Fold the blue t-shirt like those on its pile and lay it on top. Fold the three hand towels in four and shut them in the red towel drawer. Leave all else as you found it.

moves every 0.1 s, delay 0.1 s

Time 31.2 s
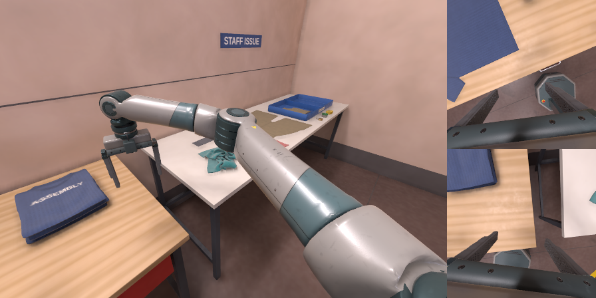C530 R426603377500600500587500550128e509548360 L355594258500600500587500550128e345542175 E470530

R502474500e497476499 L502474500e499474503
R502472500e497475499 L502472499e499473502
R502471500e497473499 L502471499e499471502
R502469499e497470499 L501468499e500469502
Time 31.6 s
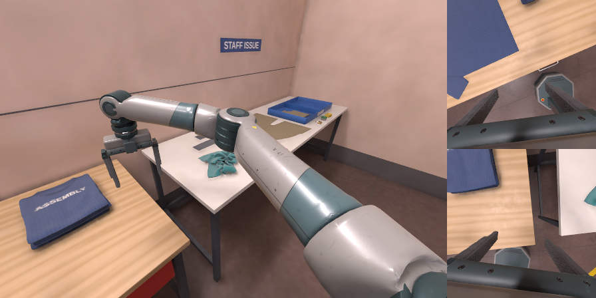C530 R426603378500600500587500550128e509548360 L355594258500600500587500550128e345542175 E470530

R502470499e497472499 L502470500e500471502
R501473499e497475499 L501473500e500473503
R501477499e497477499 L502476500e499475502
R501481500e497480499 L501480500e499476502
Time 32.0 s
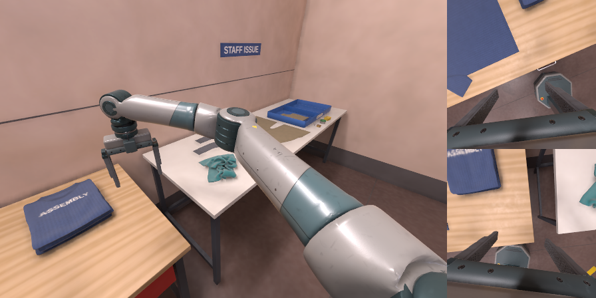C530 R426603378500600500587500550128e509547360 L355594258500600500587500550128e345541175 E470530

R502486499e497485499 L502485499e499482501
R502491500
hold
hold
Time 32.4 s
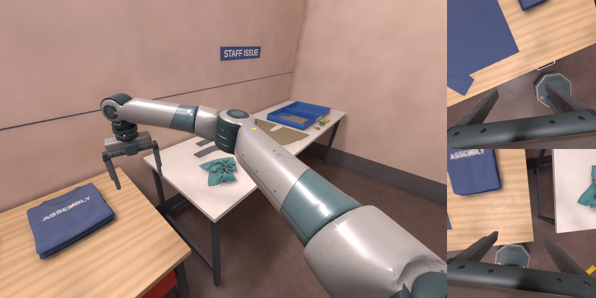C530 R426605377500600500587500550128e509548360 L355596258500600500587500550128e345541175 E470530

L501498500
hold
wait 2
E505503
E526512
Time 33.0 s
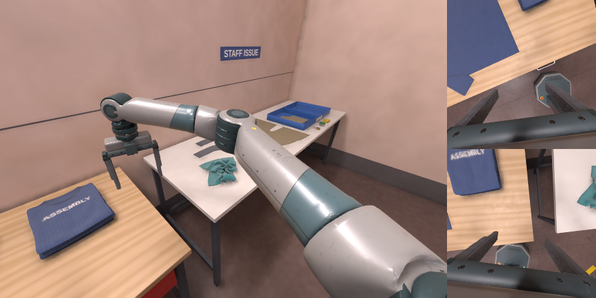C530 R426605378500600500587500550128e509548360 L355596258500600500587500550128e345541175 E470530

E558526
E593541
E619553
E629557
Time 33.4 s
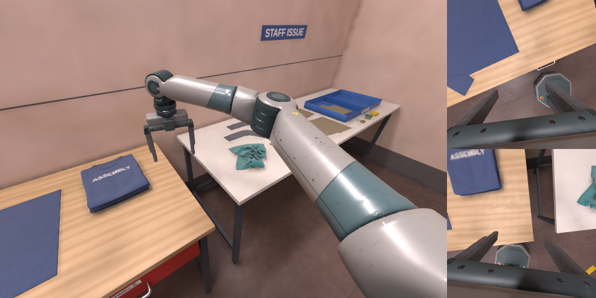C536 R464602392500600500596500528128e541545355 L366593293500600500596500528128e336539215 E484536

E621554
R501499498 E595542
E558526
hold
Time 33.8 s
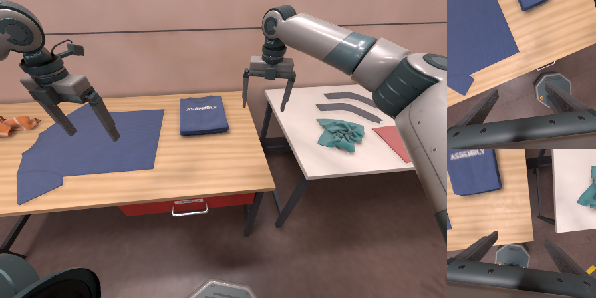C549 R543598393500600500598500480128e594541325 L411589351500600500598500480128e348535295 E511548

hold
hold
hold
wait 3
B499503501
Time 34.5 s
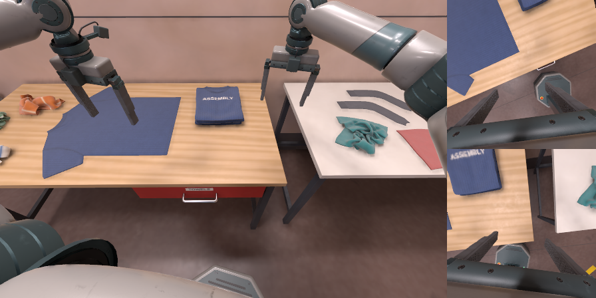C550 R553598390500600500597500474128e600541319 L419589356500600500597500474128e352534304 E515550

B498509502
B497516504
B496522505
B494528507
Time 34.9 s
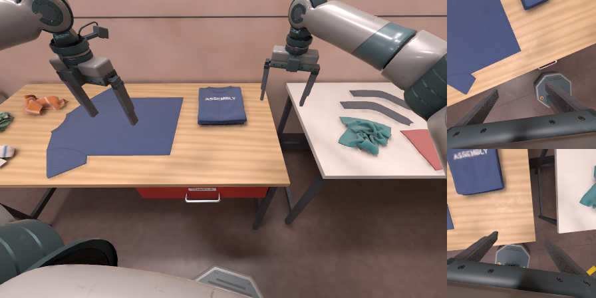C550 R553598391500600500597500474128e600541319 L418588356500600500597500474128e352534304 E515550

B493534508
B492540510
B490545511
B489549512
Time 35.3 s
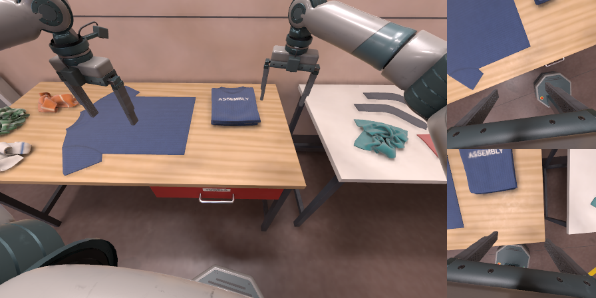C550 R553598390500600500597500474128e602541319 L418589356500600500597500474128e354534304 E515550

B488554513
B488558514
B487562515
B486564516
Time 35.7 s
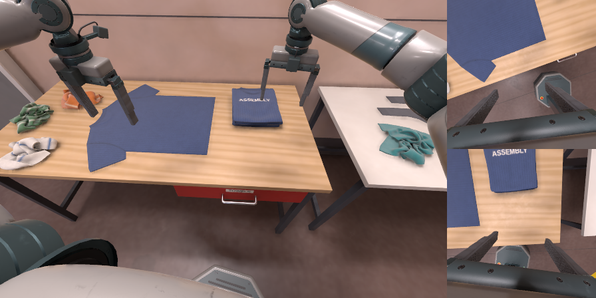C550 R553598390500600500597500474128e603541319 L418589356500600500597500474128e355534305 E515550

B485567517
B485568517
B485570517
B485570517
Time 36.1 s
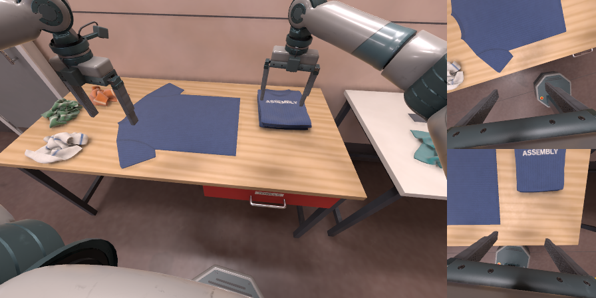C550 R553598390500600500597500474128e604541319 L418589356500600500597500474128e356534305 E515550

B485571518
B485570518
B485569517
B485567516
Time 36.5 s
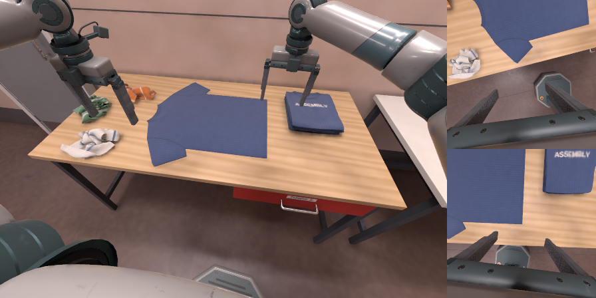C550 R553598390500600500597500474128e604541318 L419589356500600500597500474128e357534305 E515550

B486565516
B487562516
B487559515
B488556514
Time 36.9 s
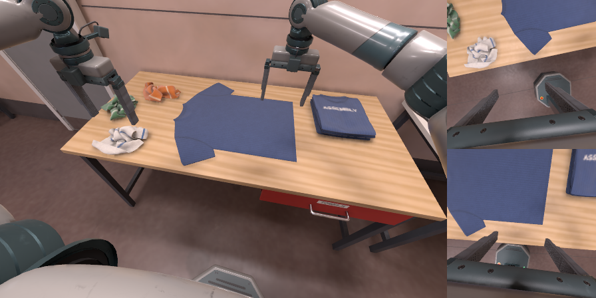C550 R553598390500600500597500474128e604541319 L419589356500600500597500474128e356534305 E515550

B489551512
B490546511
B491541510
B493536509
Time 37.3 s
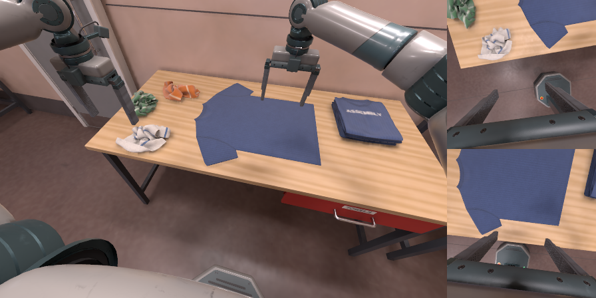C550 R554598390500600500597500474128e603541319 L419589356500600500597500474128e356534305 E515550

B494530507
B495524506
B496518505
B498511503
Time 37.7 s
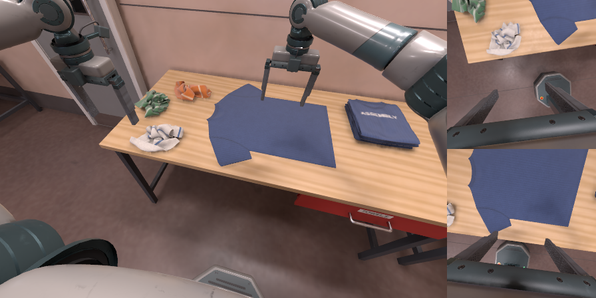C550 R554598390500600500597500474128e602541319 L419589356500600500597500474128e354534305 E515550

B499505501
hold
hold
hold
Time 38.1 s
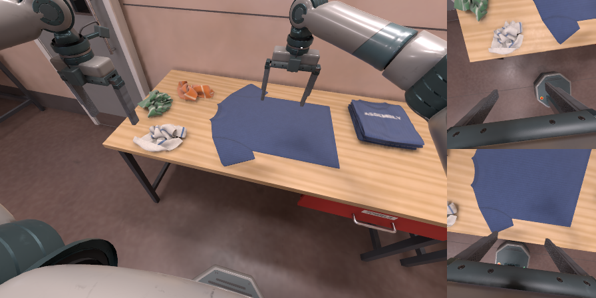C550 R554598390500600500597500474128e600541319 L419589356500600500597500474128e353534304 E515550

hold
hold
hold
hold
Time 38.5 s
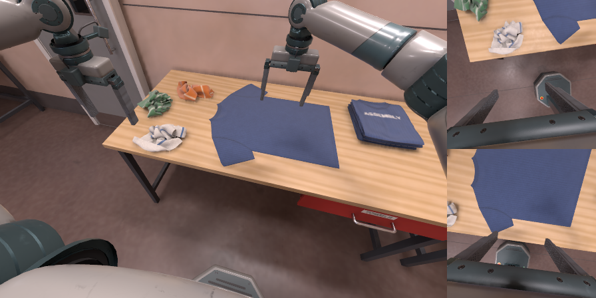C550 R553598390500600500597500474128e600541320 L419589356500600500597500474128e352534304 E515550

hold
hold
hold
hold
hold
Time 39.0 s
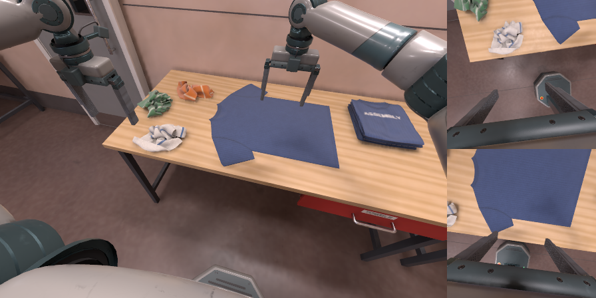C550 R553598390500600500597500474128e600541319 L419589356500600500597500474128e352534304 E515550

B504498500
B511496500
B520492500
B528489500
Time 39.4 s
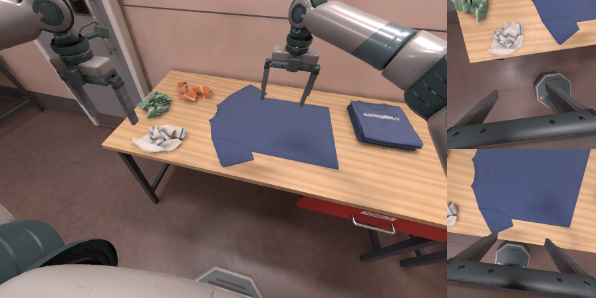C550 R554597391500600500597500474128e600541320 L419589357500600500597500474128e353534305 E515550

B536485500
B543482500
B548480500
B551479501
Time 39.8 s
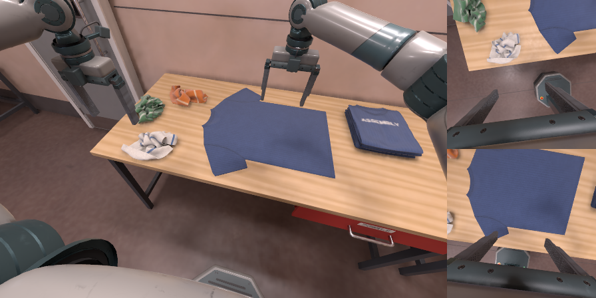C550 R554598391500600500597500474128e598541318 L419589357500600500597500474128e351534303 E515550

B553478500
B555477500
B555478500
B553479500
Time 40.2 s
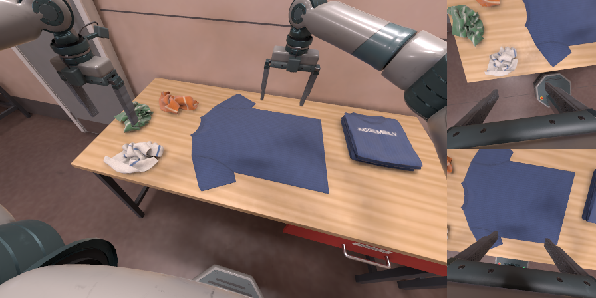C550 R553598391500600500597500474128e598541317 L419589356500600500597500474128e351534302 E515550

B549480500
B545481500
B539484500
B532487500
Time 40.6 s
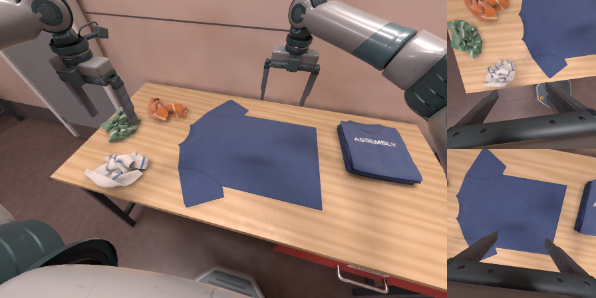C550 R553598390500600500597500474128e598541317 L418589356500600500597500474128e350534301 E515550

B523490500
B515494500
hold
hold
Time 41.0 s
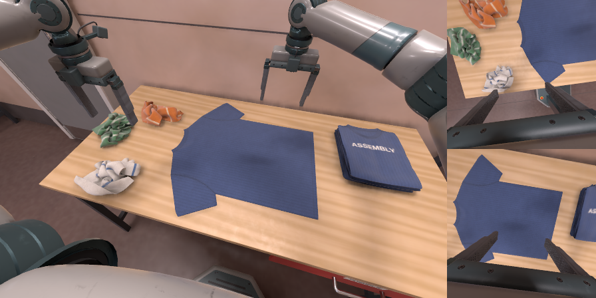C550 R553598390500600499597500474128e599540318 L418589356500600500597500474128e351534302 E515550

hold
hold
hold
hold
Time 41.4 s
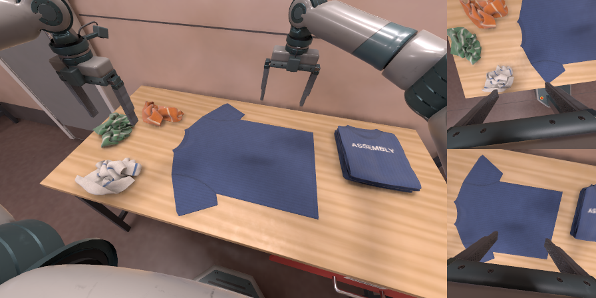C550 R553597391500600500597500474128e600541320 L419589356500600500597500474128e353534305 E515550

hold
hold
hold
hold
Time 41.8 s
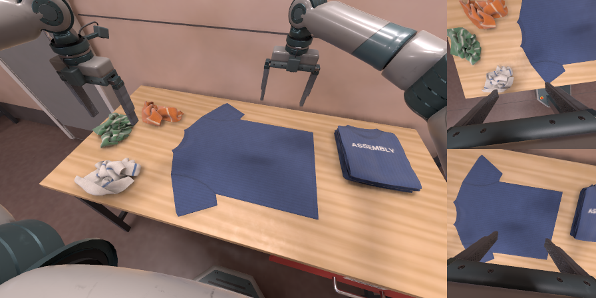C550 R553598390500600500597500474128e600541319 L419589356500600500597500474128e352534304 E515550

hold
hold
hold
R501502498e497504501 L501502498e501503502
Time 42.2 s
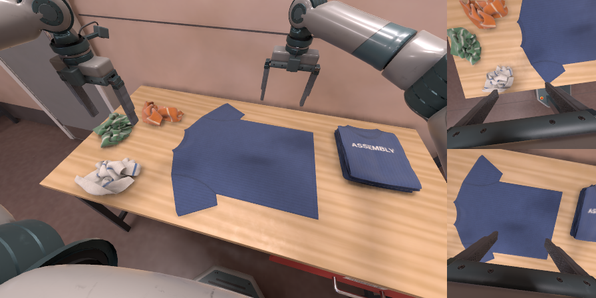C550 R553598390500600500597500474128e600541319 L419589356500600500597500474128e352534304 E515550

R500508498e497510501 L500508498e501509502
R500516498e497518501 L500516498e501516502
R501525498e497525502 L501524499e501522502
R501529499e497529501 L501529499e501526502
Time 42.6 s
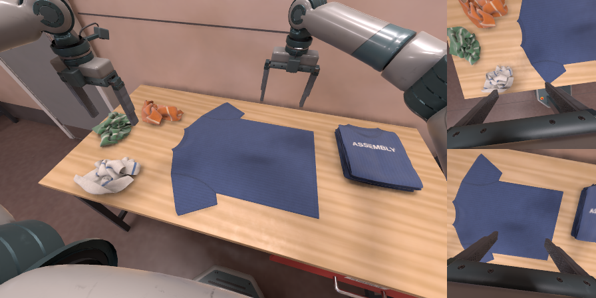C550 R553598391500600500597500474128e600540320 L418589356500600500597500474128e352534304 E515550

R501530499e497530501 L501530499e501527502
R501527499e497528501 L501526498e501526502
R501524498e497526501 L501523498e501524502
R501522498e497525501 L501522498e501523502
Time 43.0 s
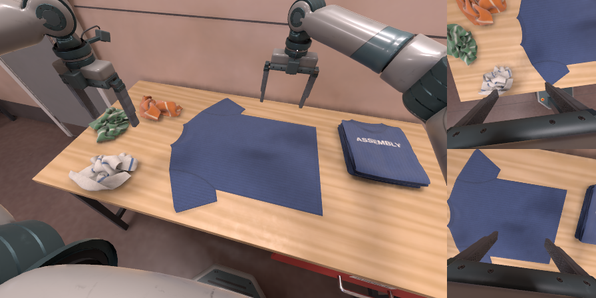C550 R553600391500600500597500474128e600541319 L418591356500600500597500474128e352534304 E515550

R501522498e497524501 L501522498e501523502
R501521498e496523501 L501521499e501522502
R500524498e496526501 L501524499e501524502
R500525498e497527501 L501525499e501525502
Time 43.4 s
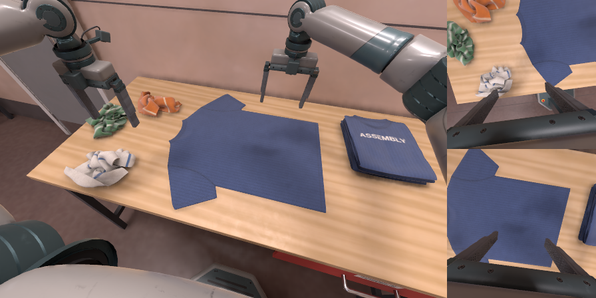C550 R553600390500600500597500474128e600541320 L419591356500600500597500474128e352534304 E515550

R500524498e497526501 L501524498e501525502
R501523499e497525501 L501523498e501524502
R501522499e497524501 L501521498e501523502
R501521499e497523501 L501520499e501522502
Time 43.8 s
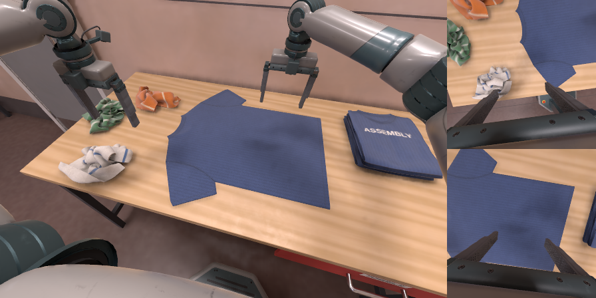C550 R553600390500600500597500474128e600541320 L419591356500600500597500474128e352534304 E515550

R501521498e497523501 L501520499e501521502
R501520498e497523501 L500520499e501521501
R501517498e496522501 L500517499e502522502
hold
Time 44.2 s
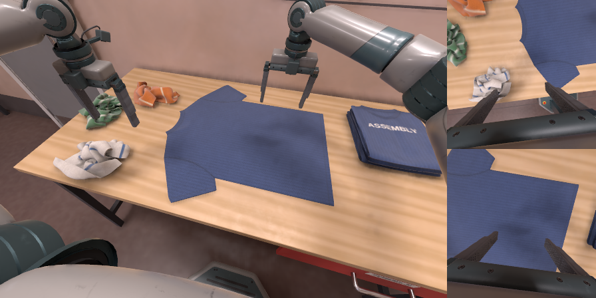C550 R553600390500600500597500474128e600541320 L419591356500600500597500474128e352534304 E515550

hold
R500500499
L501500498
hold
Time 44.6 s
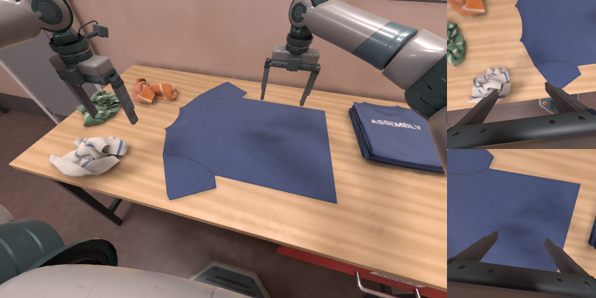C550 R553597390500600500597500474128e600540320 L419588356500600500597500474128e352534304 E515550

hold
hold
E495502
E476508
E453516
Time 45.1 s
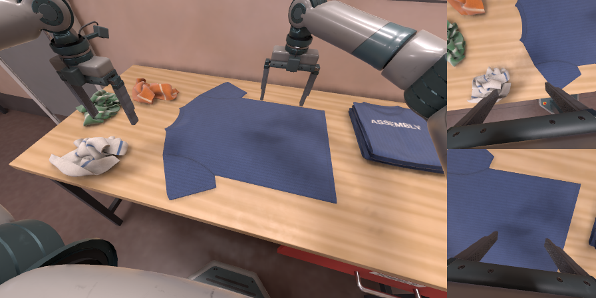C550 R553598391500600500597500474128e599541320 L418589356500600500597500475128e352534304 E515550

E438521
E446518
hold
hold
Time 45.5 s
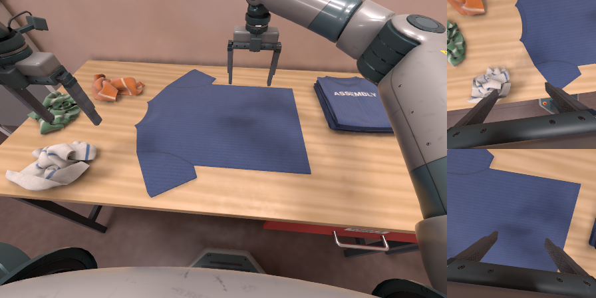C554 R519597399500600500600500495128e579539339 L395588338500600500600500495128e341533273 E503554

hold
hold
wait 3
R501496499 L501496499
R501489499e497492500 L501489499e501491502
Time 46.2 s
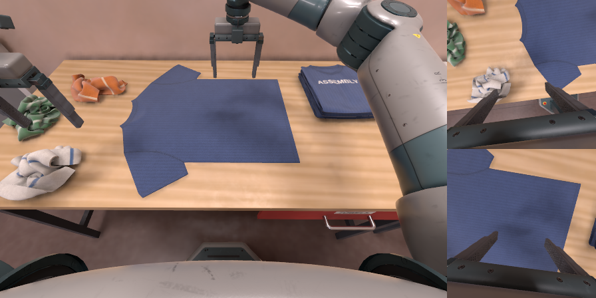C555 R510596400500600500600500500128e574539344 L389587332500600500600500500128e339533265 E500555

R501480499e497484500 L501479499e501483502
R501472498e496476500 L501471499e501476503
R501472498e496476500 L501471498e501475503
R501474498e496477501 L501474499e501476503
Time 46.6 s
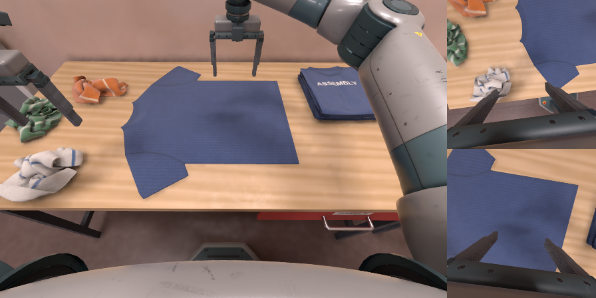C555 R510595400500600500600500500128e574538343 L389586332500600500600500500128e339532265 E500555

R501475499e496478501 L501476499e500476502
R501475499e497476501 L501476499e500474502
R501479499e498477501 L501478499e500474501
hold
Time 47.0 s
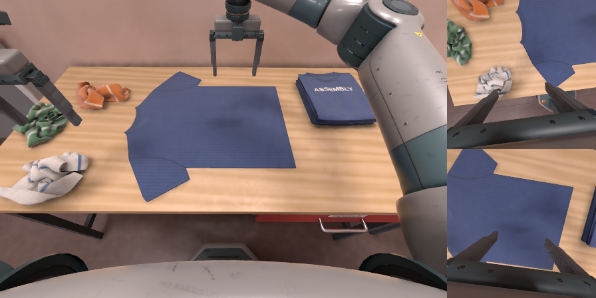C555 R510595400500600500600500500128e573538344 L389586332500600500600500500128e339532265 E500555

hold
R501498499
hold
hold
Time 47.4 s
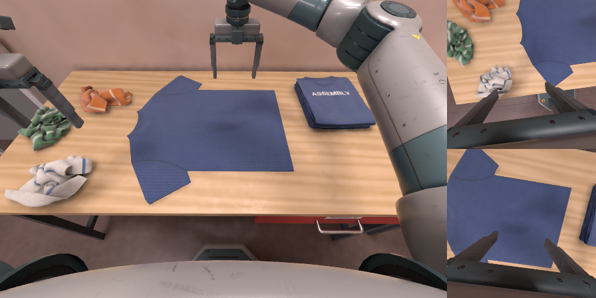C555 R510597400500600500600500500128e574539344 L389588332500600500600500500128e339533265 E500555

hold
R502498497500500500497 L503499498500500500497
R507499491 L507501496
R513501484500500500493 L513505494500500500493
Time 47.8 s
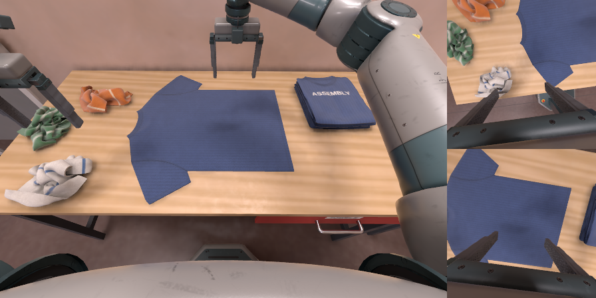C555 R510596400500600500600500500125e574539344 L389587332500600500600500500125e339533265 E500555

R520503474 L521509491
R526504466500500500493 L528513489500500500492
R531506459 L534517487
R534509455500500500492 L536521486500500500492
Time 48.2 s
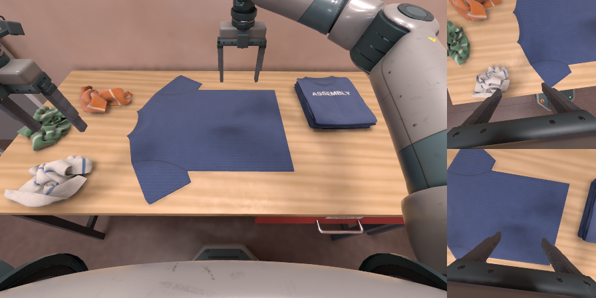C555 R515597394501600500600499500111e583540342 L395590330500600500600500500110e339533266 E500555

R535512453 L537523485
R535515453499500501492e549511483 L537525485500500500492
R534517455e546512482 L536526485
R533519457499500500492e541511482 L535527485500500500491
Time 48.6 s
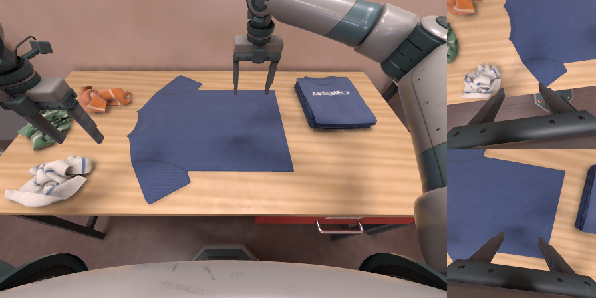C555 R526601380500600501600500500095e599544338 L406598326500600500600500501094e341532272 E500555

R531521459499500500500e538513481 L533528486e510497524
R530523461499500500492 L531529486500500499492
R528524462 L529529487
R528526464499500500492 L528530487500500499492
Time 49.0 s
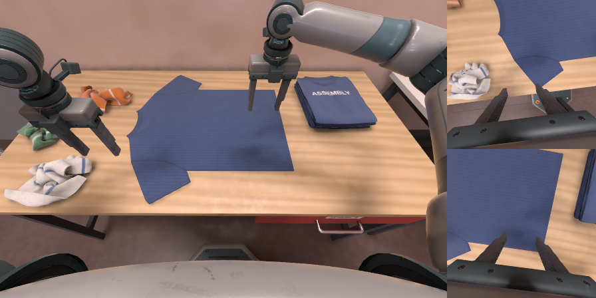C555 R535607367500600501600500500079e613547331 L416606322499600500600501501077e344531279 E500555

R526527466 L527531488
R525528468499500500492 L525531488500500500492
R524529470 L524532489
R523530472499500500492 L522532489500500500492
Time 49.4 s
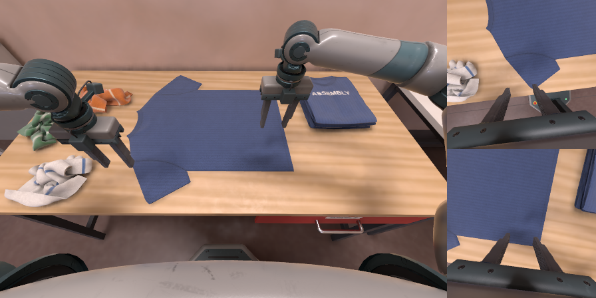C555 R544616356500600501600500500063e623553325 L424617318500600500600500501061e347533288 E500555

R521531474500500500500 L520533489e515513527
R519531476500500500495 L519534489501500499497e514515524
R518532478 L517534490
R517533479 L516535490
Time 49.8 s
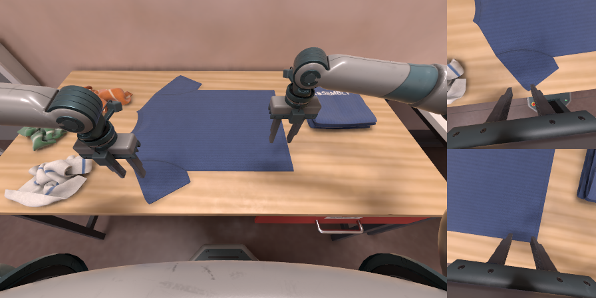C555 R551626348500600500600500500050e630558318 L431628315499600500600501501050e352537297 E500555

R516536482 L514536491
R515540483e513518484 L513538491
R513541486 L511538492
R511540488 L509535493500500500500
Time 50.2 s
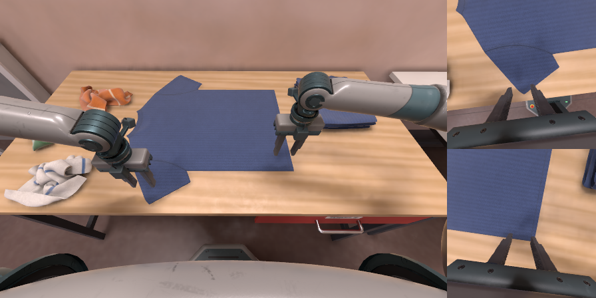C555 R556638342500600500600500500050e635564313 L436640313500600500600500501050e356545303 E500555

R508535491 L506529495
R506528493 L505523496
R503517496 L503514497
hold
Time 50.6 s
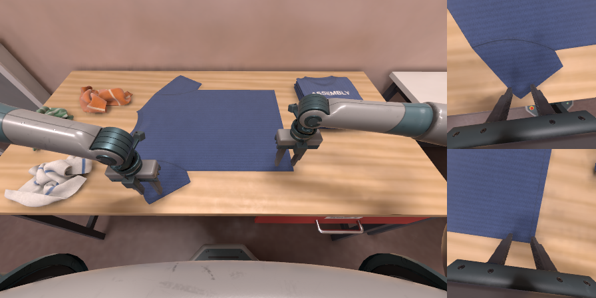C555 R559650339500600500600500500050e637570309 L438650311500600500600500501050e359552307 E500555

hold
hold
R500499499
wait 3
R500498498
hold
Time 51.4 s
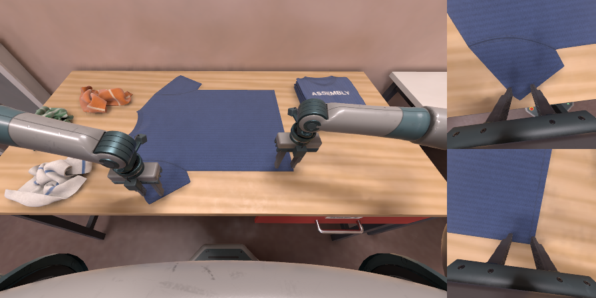C555 R559652338500600500600500500050e638571309 L439652311500600500600500501050e360554308 E500555

hold
L500499499
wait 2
R500501499 L500500499
R500504499 L500503499
R500506499 L500506499
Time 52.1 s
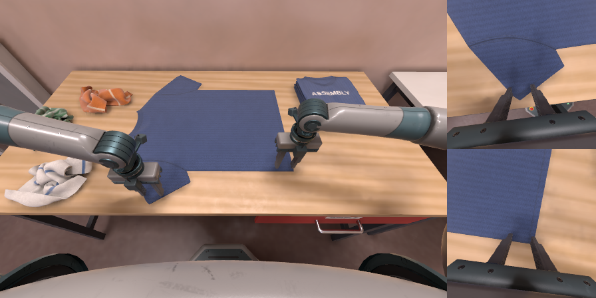C555 R559652338500600500600500500050e638571309 L439652311500600500600500501050e360554308 E500555

R500507499 L500507499
R500506499 L500506499
R500505499 L500504499
R500504499 L500503499
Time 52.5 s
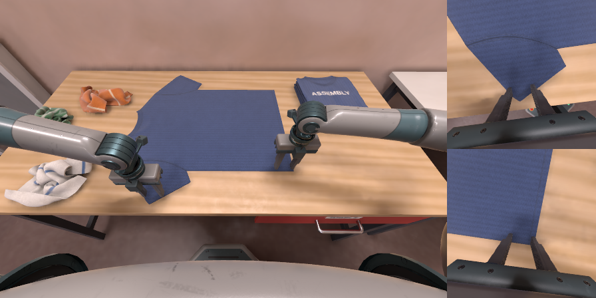C555 R559654338500600500600500500050e637572309 L438654311500600500600500501050e360555308 E500555

R500503499 L500503499
R500503499 L500503499
L500503499
hold
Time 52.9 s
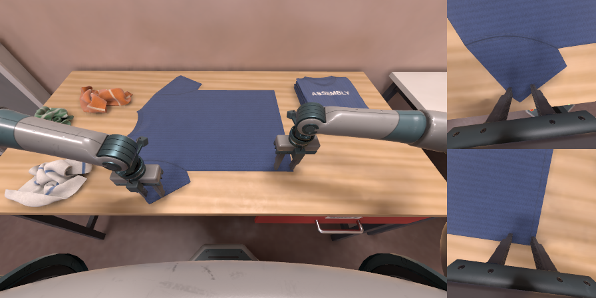C555 R559655338500600500600500500050e637573309 L438655311500600500600500501050e360556308 E500555

hold
R500502499 L500502499
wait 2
R500502499500500500493 L500502499500500500493
R499502499 L500501499
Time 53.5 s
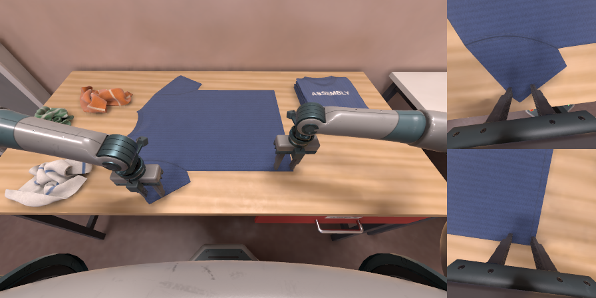C555 R559655339500600500600500500050e637573309 L439655311500600500600500501050e360556308 E500555

R498502499500500500495 L499501499500500500493
R497501499
R497501499499500501494 L499502499500500501494
R496502499
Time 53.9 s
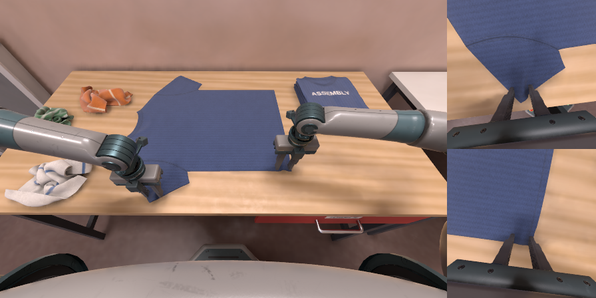C555 R559655339501600501600499500038e637573309 L438655311501600500600499501038e359556307 E500555

R496502499500500500494 L500501499500500501494
R496502499500500500500
R496502499500500500495 L499502499500500500495
R496501499
